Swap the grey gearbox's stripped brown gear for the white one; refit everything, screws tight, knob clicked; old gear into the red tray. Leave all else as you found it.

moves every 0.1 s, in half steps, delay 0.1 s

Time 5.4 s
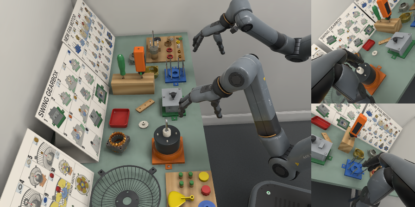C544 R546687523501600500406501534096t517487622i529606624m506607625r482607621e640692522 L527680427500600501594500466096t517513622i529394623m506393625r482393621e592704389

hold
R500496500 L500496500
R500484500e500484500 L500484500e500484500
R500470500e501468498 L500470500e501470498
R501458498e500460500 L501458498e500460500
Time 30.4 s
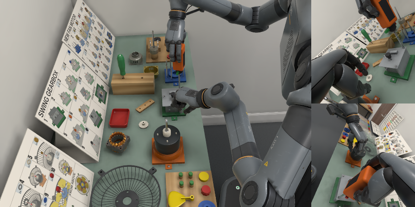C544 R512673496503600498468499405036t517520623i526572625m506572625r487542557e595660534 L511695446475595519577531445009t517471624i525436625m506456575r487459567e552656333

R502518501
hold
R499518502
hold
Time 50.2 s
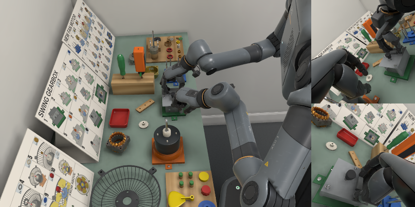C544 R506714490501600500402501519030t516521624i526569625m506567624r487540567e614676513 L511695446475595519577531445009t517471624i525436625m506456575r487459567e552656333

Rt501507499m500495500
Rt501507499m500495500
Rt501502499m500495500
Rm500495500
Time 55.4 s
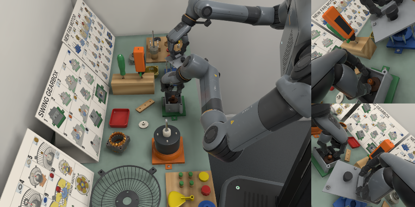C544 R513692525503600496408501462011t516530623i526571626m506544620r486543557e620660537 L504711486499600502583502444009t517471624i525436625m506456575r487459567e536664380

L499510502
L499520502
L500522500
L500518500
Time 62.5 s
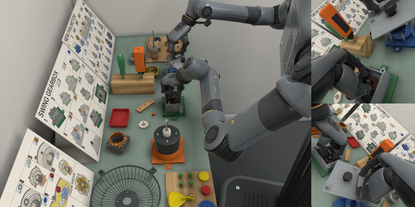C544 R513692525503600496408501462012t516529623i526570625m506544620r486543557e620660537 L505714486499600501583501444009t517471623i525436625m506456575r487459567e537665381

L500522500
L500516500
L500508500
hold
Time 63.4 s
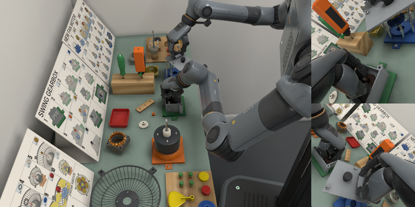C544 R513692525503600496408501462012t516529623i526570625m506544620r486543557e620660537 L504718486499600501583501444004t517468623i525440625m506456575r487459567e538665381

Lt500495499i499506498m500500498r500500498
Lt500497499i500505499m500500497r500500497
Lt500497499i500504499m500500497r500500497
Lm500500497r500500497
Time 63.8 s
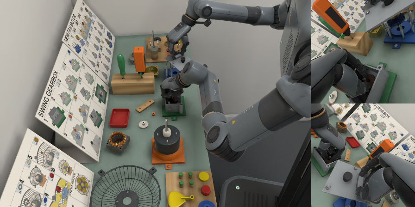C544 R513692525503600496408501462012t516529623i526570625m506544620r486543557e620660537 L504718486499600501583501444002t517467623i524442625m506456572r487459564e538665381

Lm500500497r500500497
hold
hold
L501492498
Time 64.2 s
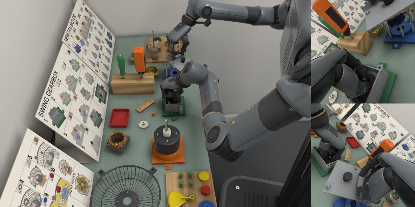C544 R513692525503600496408501462012t516529623i526570625m506544620r486543557e620660537 L504718486499600501583501444002t517467623i524442625m506456569r487459561e538665381

L501482498
L501466498
L498452499500502500500e485488493
L482452493500504500500r500499500e477482490
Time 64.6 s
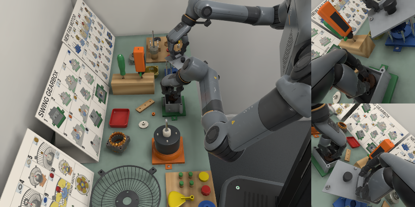C544 R513692525503600496408501462012t516529623i526570625m506544620r486543557e620660537 L504711486499600501583502444001t517467623i525442625m506456569r487459561e537664380

L461462484500506500500e476480486
L435478479500508500500t501497500i500504499e475476480
L413494471500510500500m500500499r500500499e472472478
L404500470500512500500t501496499e471470479
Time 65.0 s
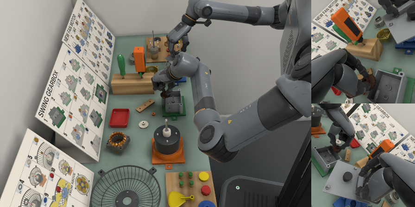C544 R513692525503600496408501462012t516529623i526570625m506544620r486543557e620660537 L494706482499600501580502440002t517467623i524442625m506456569r487459561e532660377

L402500468500514500500t501494499i499505499e471468485
L404498470500512500500t501495499e473466489
L405498468500512500500
L404498470500512500500t501497499i500504498
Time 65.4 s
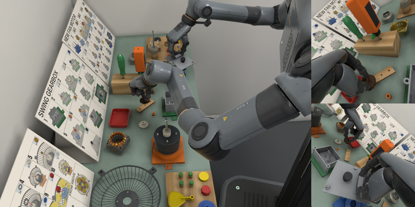C544 R513692525503600496408501462012t516529623i526570625m506544620r486543557e620660537 L470706475500600501572501431001t517467624i524442625m506456568r487459560e525651374

L404500470502512501500t501498499i500503498m500500501r500500501
L416506471502512501500i500502499m500500502
L430512475500510500500r500500502
L457530486500506500500t501494499i499505499r500500501
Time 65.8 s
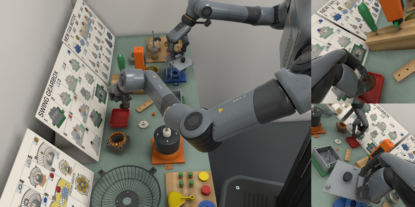C544 R513692525503600496408501462012t516529623i526570625m506544620r486543557e620660537 L451708468500600501566501425002t517467623i525442625m506456570r487459562e520645377

L479546494t501493499i499507498m500500498r500500499
L494546498m500500497r500500497
L501536498t501495499i499506498
L501520498t502497499i500504499r500500499
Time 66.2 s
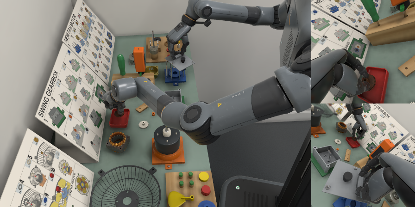C544 R513692525503600496408501462012t516529623i526570625m506544620r486543557e620660537 L448717468500600501565501424000t516466624i524442625m506456567r487459560e521647382

Li500503499m500500501r500500501
Lt501498499m500500502r500500502
Li500502499m500500503r500500503
L502504501t500499500m500500503
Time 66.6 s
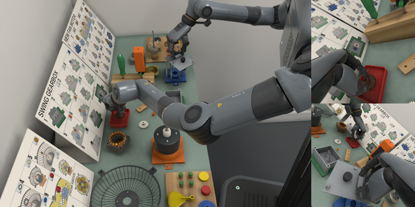C544 R513692525503600496408501462012t516529623i526570625m506544620r486543557e620660537 L448718467499600501565501424002t517467623i524442625m506456569r487459561e522647383

L500518500t501497499r500501502
L500532500t501495499i500505499
L500530500t501494498i500506498m500500499r500500499
L499520502t501494499m500500497r500499498
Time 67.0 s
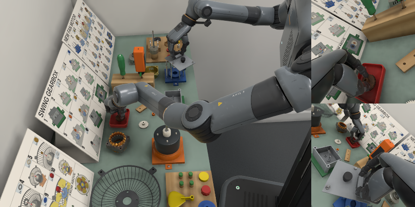C544 R513692525503600496408501462012t516529623i526570625m506544620r486543557e620660537 L448723468500600501565501424001t517467623i524442625m506456571r487460563e523648386

L500510500t501495499r500500497
Li500504499r500499498
hold
Lt501496499
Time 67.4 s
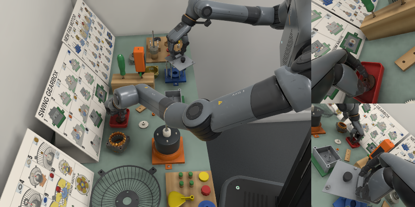C544 R513692525503600496408501462012t516529623i526570625m506544620r486543557e620660537 L448724468499600501565501424001t517467623i524442625m506456568r487458560e523649387

Lt501497499i500503499
Lt500499500i500501500
Lt500501500i500499500
Lt500501500i500499500
Lt500502500i500498500
Lt500503500i500497500
Lt500504500i500496500
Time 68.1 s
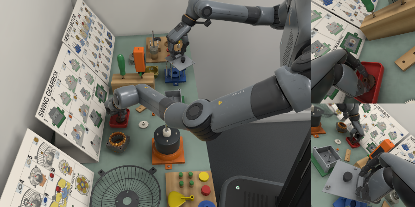C544 R513692525503600496408501462012t516529623i526570625m506544620r486543557e620660537 L448724468499600501565501424004t517469624i525440625m506456568r487458560e523649387

Lt500502500i500496500m500500503r500501503
Lm500500505r500501505
Lm500500505r500501505
L500496500m500500504
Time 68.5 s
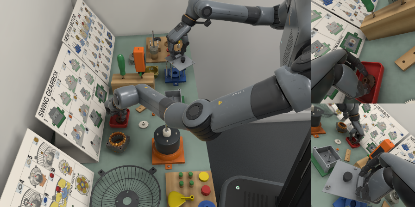C544 R513692525503600496408501462012t516529623i526570625m506544620r486543557e620660537 L448724468500600501565501424009t516472624i525436625m506456572r487459564e523649387

L500478500r500500502
L500458500
L500444497e485480470
L501438498e484478469
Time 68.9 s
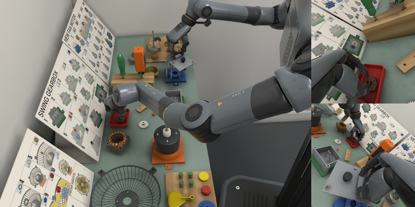C544 R513692525503600496408501462012t516529623i526570625m506544620r486543557e620660537 L448718468499600501565501424009t516472624i525436625m506456575r487459566e521646382

Rt506522493i498476491m500500499 L510444497500496500500e491486467
L519456495500490500500
L530472488500480500500
Rm500498499 L538488484500472500500
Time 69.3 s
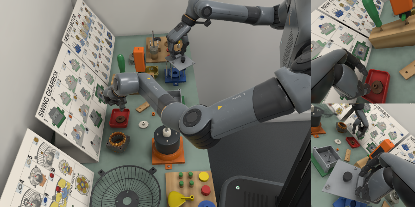C544 R513692525503600496408501462012t517528623i526569625m506544619r486543557e620660537 L451707467499600501570502428009t516471624i525436625m506456575r487459566e521646374

L545496482500468500500
L549500483500466497500
L549502483500466497500
L549502483500466500500
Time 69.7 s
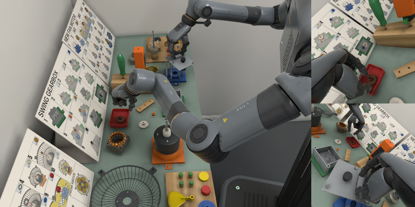C544 R513692525503600496408501462011t517528623i526569625m506542619r486543557e620660536 L461706463499600502585501448009t516471624i525436625m506456575r487459566e527653368

Rt504523493i498478493 L546502483500466500500e522524489
L542506485500468500500
L534516486498476499500
L527526491498484499500
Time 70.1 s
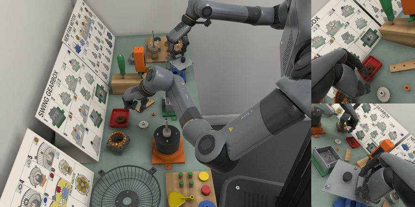C544 R513692525503600496408501462011t517528623i526569625m506542619r486543557e620660537 L470707460499600502595502468009t516471624i525436625m506456575r487459566e530657367

L517542495
L507552498
L501550498
L500538500500500500500
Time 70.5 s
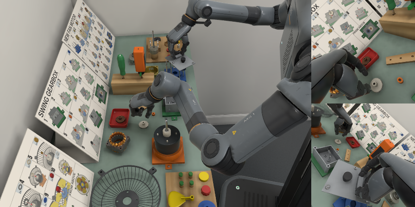C544 R513692525503600496408501462011t517528624i526569625m506542619r486543557e620660537 L473717458499600501597501475009t516471624i525436625m506456575r487459566e535661368

L500520500
L501506498
hold
hold
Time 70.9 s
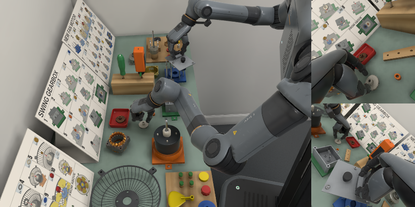C544 R513692525503600496408501462011t517528624i526569625m506542619r486543557e620660537 L473720458499600501597501476009t516471624i525436625m506456575r487459566e535662368

L497510500
L495520503e497498508
L496522502
L500520500
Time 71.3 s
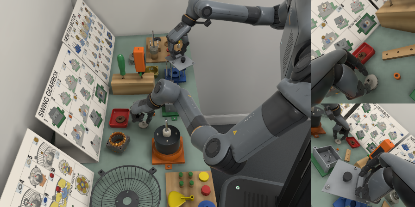C544 R513692525503600496408501462011t517528624i526569625m506542619r486543557e620660537 L473723459499600501597501476009t516471624i525436625m506456575r487459566e535662370

L500512500
hold
hold
Lt500497500i499504500
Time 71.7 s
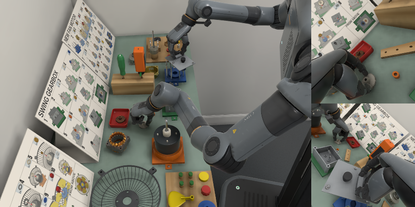C544 R513692525503600496408501462011t517528624i526569625m506542619r486543557e620660537 L473725459499600501597501475009t516471624i525436625m506456575r487459566e535662370

Lt500495500i499505500
Lt500495500
Lt501496499i500505498m500500499
Lt501493498i499508497m500500497r500500497
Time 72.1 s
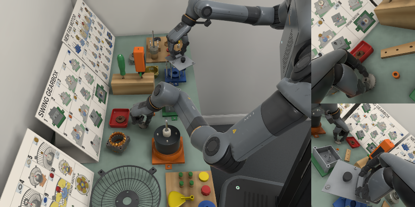C544 R513692525503600496408501462011t517528624i526569625m506542619r486543557e620660537 L473725459499600501597501476002t517467624i525441625m506456575r487459566e535662370

hold
Li500506499m500500497r500500497
Lm500500497r500500497
Lm500500497
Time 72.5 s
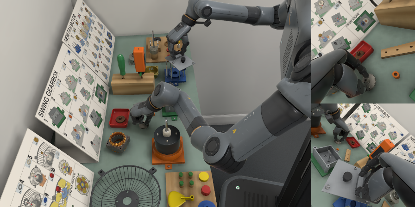C544 R513692525503600496408501462011t517528624i526569625m506542619r486543557e620660537 L473725459499600501597501476000t516466623i524442625m506456570r487459563e535662370

Lt501495499i500505498m500500497r500500497
L501492498t501496499i500504498m500500497
L500482500t501498500i500502499m500500499r500499499
L502464501
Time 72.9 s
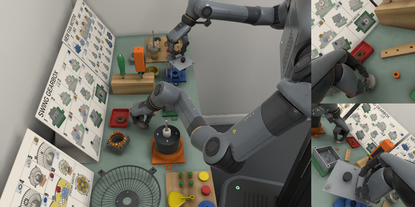C544 R513692525503600496408501462011t517528624i526569625m506542619r486543557e620660537 L473724459499600501597501476001t516467623i524442625m506456567r487459560e535662369

Rt503523492i498477492 L502448501t501495499i500505499
L503438500t501494498
L508436503m500500499
L525448520499506502500t501496499i500504499m500499500e487488500
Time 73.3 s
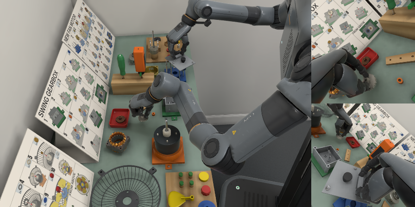C544 R513692525503600496408501462011t516528623i526569625m506542619r486543557e620660537 L474711459499600502597501475000t516466623i524442625m506456567r487458560e534660367

L543466536500514500500t501498500i500503499m500500501r500500501
L561484551498520499500m500500502r500501502
L574494564500524500500t501498500i500502499m500500503r500501502
L579498568500526500500m500500503r500501502
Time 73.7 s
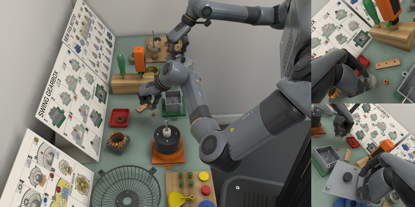C544 R513692525503600496408501462011t516528623i526569625m506542619r486543557e620660537 L486706470499600501592502462001t517467624i524442625m506456569r487459562e533660371

L580500566500524500500t500498500r500500502e503504535
Rt505523493 L575500563500524500500m500500502r500500502
L564502554501522498500i500501500r500500502
L541512535501514498500t500499499m500500502
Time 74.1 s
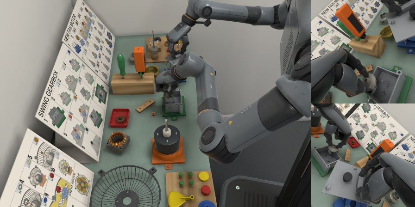C544 R513692525503600496408501462011t516528623i526569625m506542619r486543557e620660536 L502706484499600501584501446002t516467624i525441625m506456572r487459564e534661378

L519522515
L508518503r500500501
hold
Lt501498500i500502499
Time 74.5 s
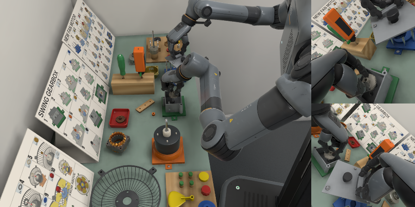C544 R513692525503600496408501462011t516528623i526569625m506542619r486543557e621660536 L505710486499600501583501444002t516467623i525441625m506456573r487459565e535662380

Lt501497500i500503499r500500499
Lt501496499i500504499m500500499
L497502500t500496499m500500498r500500498
L494506501t500498499i500502499
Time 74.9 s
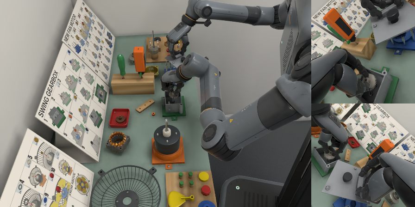C544 R513692525503600496408501462011t516528623i526569625m506542619r486543557e621660536 L505710486499600501583501444001t517466623i524442625m506456572r487459564e535663380

L494510501
L497512500
L500512500t501496499i500503499
L501510498t501493498i499507498m500500499r500500499
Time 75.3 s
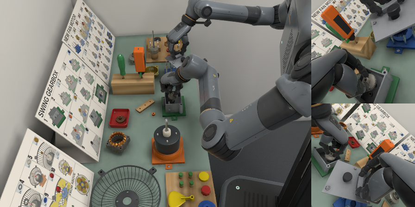C544 R513692525503600496408501462011t516528623i526569625m506542619r486543557e620660536 L504712486499600501583501444001t516467623i525442625m506456571r487459563e536663380

L501510498m500500497r500500497
L500510500
L500510500m500500497r500500497
L500512500t502494499m500500497r500499498
